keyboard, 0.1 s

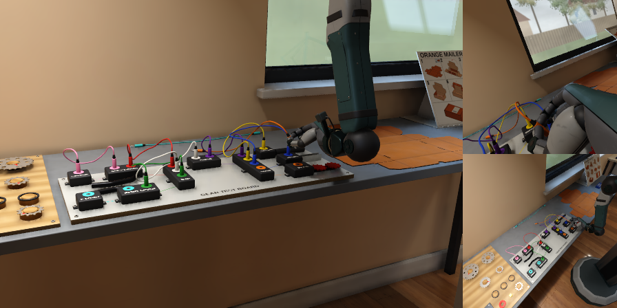R 151 332 1159, -83 39 41, 37 -18 91, 0, tips 18 38 106, 19 55 108, 6 44 63. Base. Camera 426, 1 31 95, 100 -2 0

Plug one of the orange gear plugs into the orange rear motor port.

-
